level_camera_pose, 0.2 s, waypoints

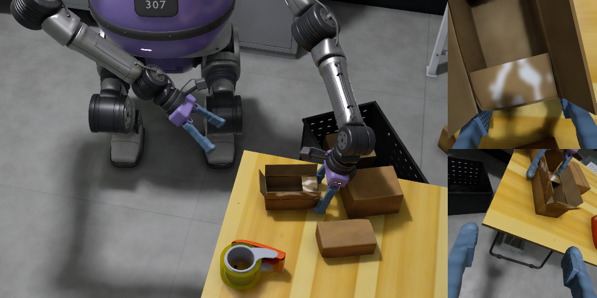R -17 1398 1245, 76 58 -30, -21 -22 -95, 100. L 242 1479 1123, -31 95 -1, -2 0 100, 79. Camera 2042, 0 76 65, 100 0 0
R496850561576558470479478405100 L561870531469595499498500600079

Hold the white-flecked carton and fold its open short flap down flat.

R499851561575554462465484408100 L557870532469595502505500600071
